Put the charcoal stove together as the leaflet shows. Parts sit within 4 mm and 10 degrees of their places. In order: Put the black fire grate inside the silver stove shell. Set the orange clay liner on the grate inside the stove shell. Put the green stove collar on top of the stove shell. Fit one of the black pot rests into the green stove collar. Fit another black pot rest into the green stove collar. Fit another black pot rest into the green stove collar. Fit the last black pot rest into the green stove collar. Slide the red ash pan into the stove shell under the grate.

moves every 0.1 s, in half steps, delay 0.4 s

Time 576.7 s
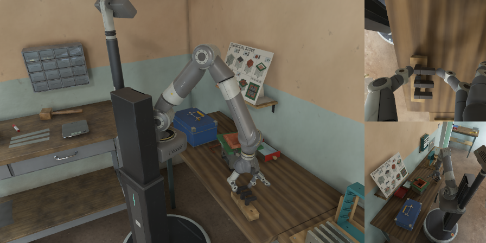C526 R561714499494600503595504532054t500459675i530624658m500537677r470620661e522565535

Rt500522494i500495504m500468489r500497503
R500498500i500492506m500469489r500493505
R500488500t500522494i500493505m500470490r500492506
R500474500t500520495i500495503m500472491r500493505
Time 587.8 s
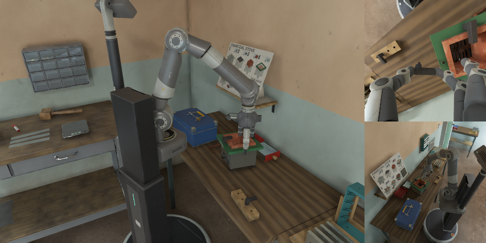C526 R571675540500600498515502599048t500462676i530595676m500534678r470595676e492548550

R501516510t500512497
R500504503501500501500
hold
hold
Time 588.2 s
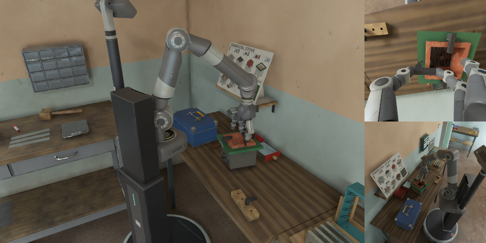C526 R573674556500600500481500598048t500462676i530595676m500534678r470595676e492548553

R499500499501500499500
R500504497
R500506497503500497500
R500508497
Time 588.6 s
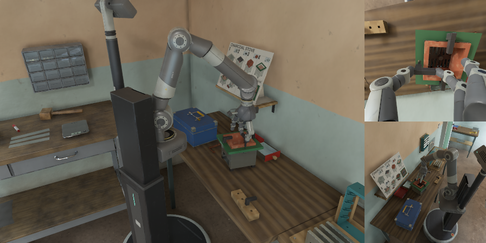C526 R573676557499600500480500598048t500462676i530595676m500534678r470595676e493549553

R499510499
R500510500501502501500
R500510500
R500510497500500500500
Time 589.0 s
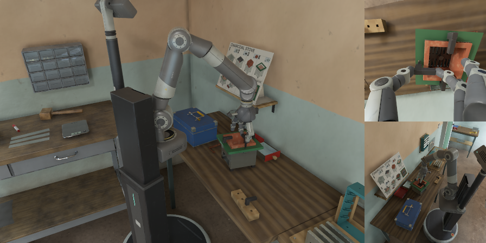C526 R573677556501600502479498598048t500462676i530595676m500534678r470595676e493549553

R499510499
R500510500
R501512499
R501512499
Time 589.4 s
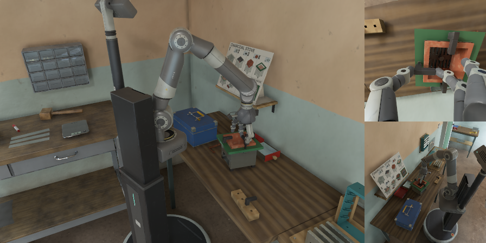C526 R573679556500600503480498598048t500462676i530595676m500534678r470595676e495549553

R500510500
R499510499
R499510499
R500508500
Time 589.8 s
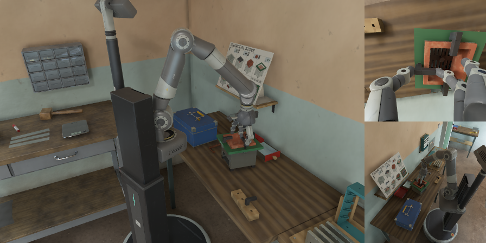C526 R573682556500600502480498598048t500463676i530595676m500534678r470595676e496550553

hold
hold
hold
R499502499t500506499m500490498
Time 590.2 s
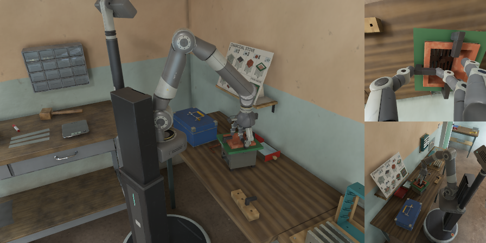C526 R573684556500600503480498598048t500463676i530595676m500534678r470595676e498550553

Rt500501500m500499500
Rt500498500m500501500
R501498499t500497500m500502500
R500482500t500496500m500503500
R500464497500502500500t500499500m500499500
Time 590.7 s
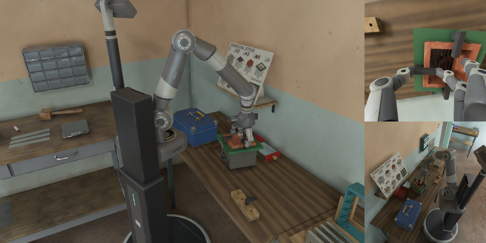C526 R573685557500600502480498598049t500463676i530595676m500534678r470595676e498550553

R498452484500508500500t500494500i500510495m500506500r500510495
R498452465500518500500i500519489r500517491
R498466431499538501500i500520488r500520488
R498484400497556500500i500519487r500516489
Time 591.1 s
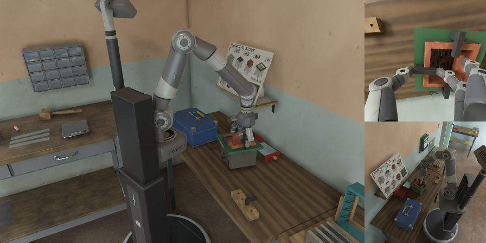C526 R573683556500600502480498598054t500460676i530595676m500538678r470594676e497550553

R495504383497564500500i500513491r500514489
R493520381497566503500i500508494r500510492
R493536384497564503500i500504496
R493546384494562503500r500503497
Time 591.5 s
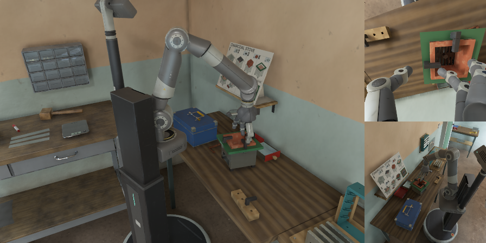C526 R573674548501600502496498600064t500456676i530610668m500543678r470609669e491548551

R491552387494562503500i500504496r500502499
R489556391496560501500i500505496
R491560393496558501500
R491562395494556503500i500504496
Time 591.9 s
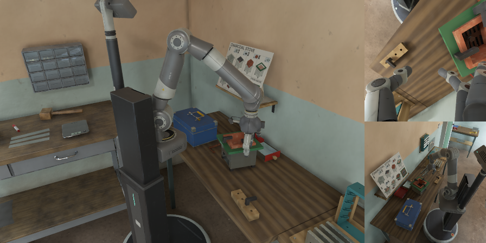C526 R571677522500600500544500590065t500455676i530622659m500543678r470623658e496550547

R491562410497548503500i500501499
R492560428499540501500
R495550453497524500500
R500536480497510500500
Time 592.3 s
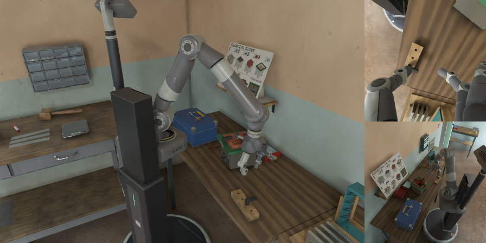C526 R569690497497600498580504560065t500455676i530623658m500543678r470625657e509556541

R501518496
hold
hold
hold
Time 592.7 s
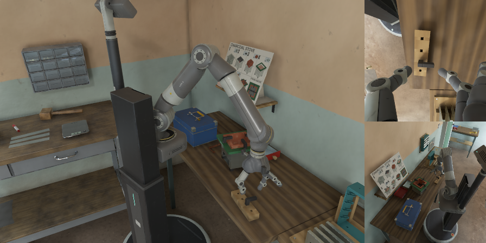C526 R567703481494600499594506533065t500455676i530625657m500543678r470625657e521565533

R501514504
R501526504
R501530501499500501500
R501528501t500504500m500495499
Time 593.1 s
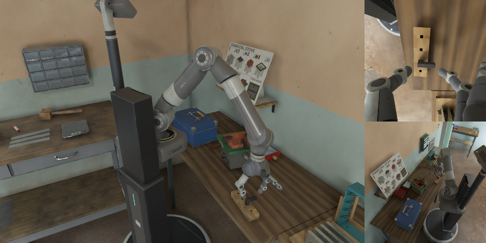C526 R567705480494600498595506531065t500455676i530624657m500543678r470625657e523566532

R501526501t500510500
R500518500t500506500m500495500
R500510500t500505500m500495500
R500504500t500499500
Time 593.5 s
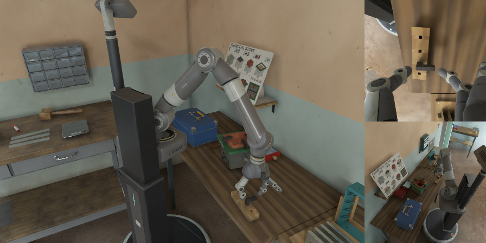C526 R567709481493600497595507531065t500455676i530624657m500543678r470625657e525568532

R500502500t500499500m500495500
Rt500505499i500499501m500493499r500499501
Rt500516496i500495504m500479494r500495504
Rt500526493i500493506m500466488r500493506
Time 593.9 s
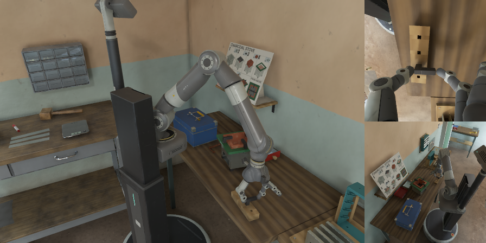C526 R567714481493600497595507531054t500460676i530624657m500538678r470625657e528570531

Rt500525493i500493506m500464487r500493506
R500496500i500492506m500465487r500492506
R501486501t500522494i500492506m500468489r500492506
R501474501t500520495i500492506m500471491r500492506
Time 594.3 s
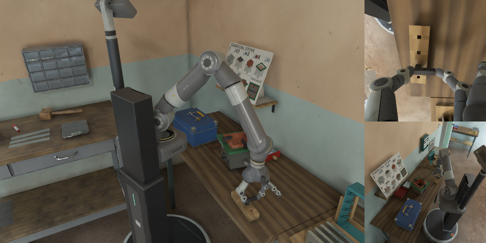C526 R567714481493600497595507531049t500462675i530622660m500534677r470622659e528571530

R501460501t500519495i500492505m500473491r500492505
R500448506500502500500t500518496i500492505m500474492r500492505
R502438527500512500500t500517496i500495503m500475493
R500434557501524499500i500495503r500494503
